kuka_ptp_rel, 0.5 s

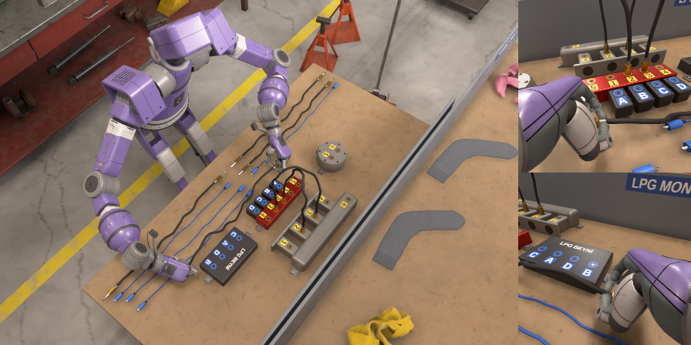R joints 40 58 -4 70 96 -66 -19, 500 -440 36, -4 48 -88, 100 9 1, 0, tips 18 37 105, 19 55 107, 6 45 63, -10 43 56. L joints 59 44 -56 121 28 -61 78, 474 46 35, 2 -48 -88, -100 -3 0, 0, tips 17 -36 106, 19 -55 108, 6 -45 62, -10 -44 55. Torso joints 445. Base. Camera 1137 -776 1639, -36 41 -84, 77 64 -3

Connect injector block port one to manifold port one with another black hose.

R: PTP_REL {A1 -2.72, A2 -2.77, A3 3.31, A4 9.36, A5 4.76, A6 2.57, A7 16.79}
R: GRIP(0.1)
L: PTP_REL {A1 -1.49, A2 0.67, A3 4.76, A4 -4.57, A5 9.43, A6 15.43, A7 0.03}
L: SET_thumb({thumb_x -0.1, thumb_y -3.4, thumb_z -1.7})
L: SET_index({index_x 0.5, index_y 2.1, index_z -1.7})
